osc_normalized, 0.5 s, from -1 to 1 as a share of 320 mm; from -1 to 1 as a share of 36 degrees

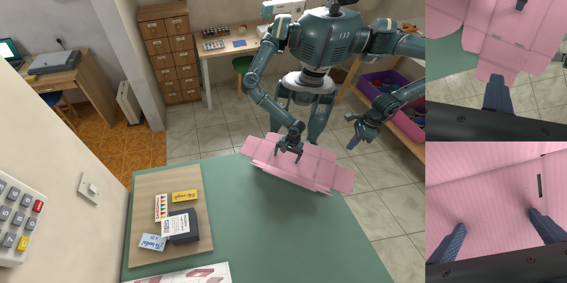R 482 -45 816, 9 -1 -100, -17 -99 0, 100. L 494 180 1009, 20 -15 -97, -98 4 -20, 0. Base. Camera 1156 -134 1727, -57 -27 -78, -34 94 -8

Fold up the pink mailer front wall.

[0.000, 0.000, 0.000, 0.000, 0.000, 0.000, -0.82, -0.246, 0.009, -0.261, -0.229, -0.232, 0.152, 1.00, 0.000, 0.000, 0.000]
